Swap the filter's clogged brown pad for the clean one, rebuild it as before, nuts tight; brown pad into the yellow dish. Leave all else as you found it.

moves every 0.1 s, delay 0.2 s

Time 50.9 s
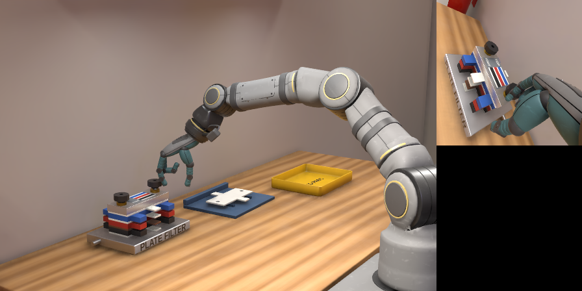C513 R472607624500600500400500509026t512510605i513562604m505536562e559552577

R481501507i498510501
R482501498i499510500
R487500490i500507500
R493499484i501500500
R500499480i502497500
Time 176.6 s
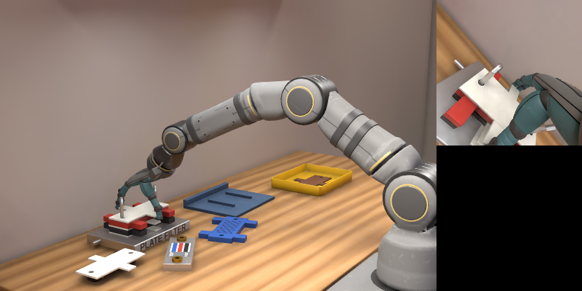C513 R452623611497600503417496555081t513480598i517598600m504597601e540550559

hold
Rt499501500i500497501m500497501
Rt501500500i500499500m500500501
Rt500499499i500501499m500501499
Rt497498499i500502499m500501499
Rt497497498i500502499m500502498
Rt498497498i500503498m500503498
Rt501497498m500503498
Rt502500500i500502498m500502498
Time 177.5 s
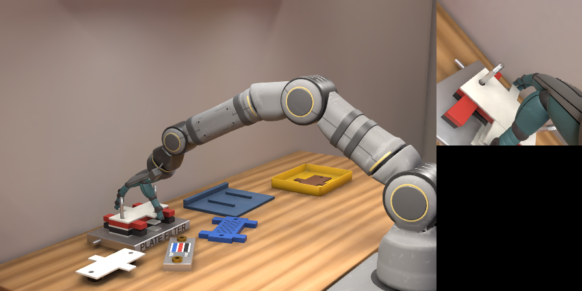C513 R452623611497600503417496555081t511477596i517601598m504600600e540550559

R500496501t502497498i500504497m500504496
R500490501
R501480501
R503470501t500499499
R509464502500499499500
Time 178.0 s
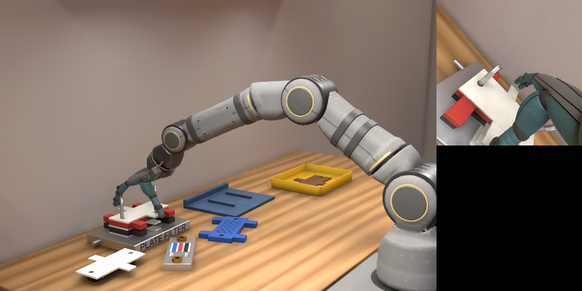C513 R452620611498600503417496555081t513474594i518605594m503605595e540550559

R519462503500497499500
R535468506500494499500t500505504i500492505m500494504
R551475509499492499500t500512508i500487509m500489508
R564485511499490499500i500486509m500488508
R570493512498489499500i500486507m500488507
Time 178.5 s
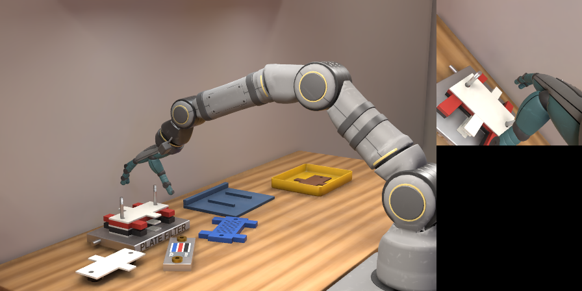C513 R461607613498600503414497551081t513477597i518600598m504601599e549541559

R572502512498488499500t500505502i500488504m500487503
R572510512498488499500t500508503i500494502m500488502
R566520511499489499500t500507503i500496501m500496501e544492510
R558529510499491499500t500508502i500497500m500496500e536499513
R545538508499493499500t500500499i500498500m500499500e527505518
